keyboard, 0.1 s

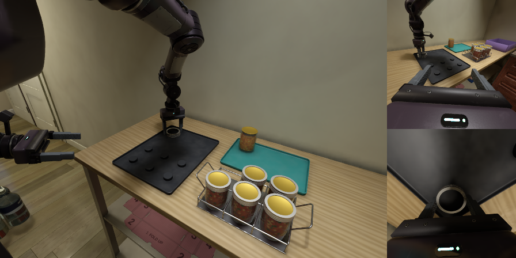R -91 455 809, 0 100 0, -91 0 -41, 70. L -356 320 467, 93 17 33, 34 0 -94, 100. Base. Camera 476, 1 48 88, 100 -3 0

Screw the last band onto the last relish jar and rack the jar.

R> d2 r4 s1 x7
